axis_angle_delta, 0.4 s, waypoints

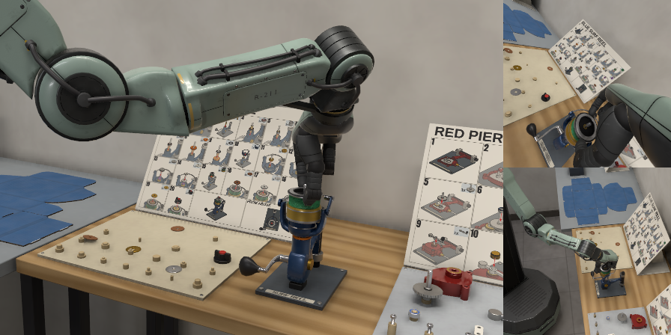R 703 158 170, 1 -1 -100, 25 97 -1, 37, tips 21 17 137, 21 93 135, 8 54 76, -13 51 68. Base. Camera 360 -660 440, 28 93 -25, 96 -28 5

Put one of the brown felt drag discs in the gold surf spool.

position: -0.1 0.1 1.9; rotation: 0.31 0.81 -0.49 0.9; gripper: 4.2; thumb: -0.2 -0.3 0.7; index: -0.1 0.5 1.0; middle: 0.0 0.0 0.7; ring: 0.0 -0.3 0.8
base: 0.0 0.0 0.0
